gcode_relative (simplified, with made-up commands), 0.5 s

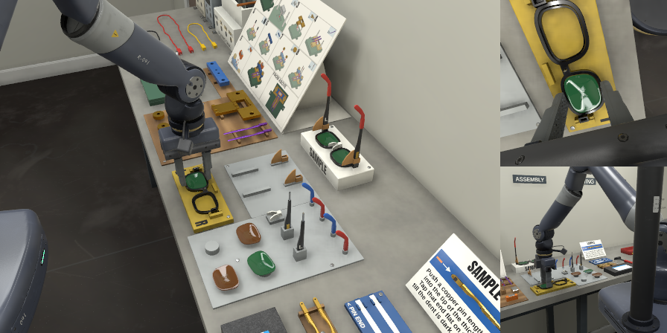R 430 301 28, 0 0 -100, -97 -24 0, 43. Base. Camera 482 -470 657, 6 78 -62, 99 -11 -3

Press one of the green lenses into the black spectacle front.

G91 G1 X-0.7 Y1.0 Z3.1 A-0.1 B0.1 C0.0 S14.0
